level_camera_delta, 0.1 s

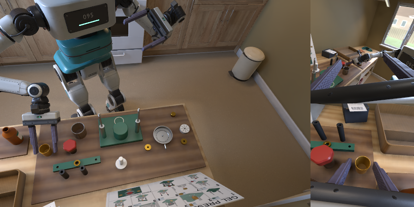R -376 820 302, 10 69 -71, -99 0 -14, 66. L -26 488 705, -75 8 -65, -62 -42 66, 128. Base. Camera 860, 10 81 58, 99 -12 0

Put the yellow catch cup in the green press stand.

R500500500500500500475
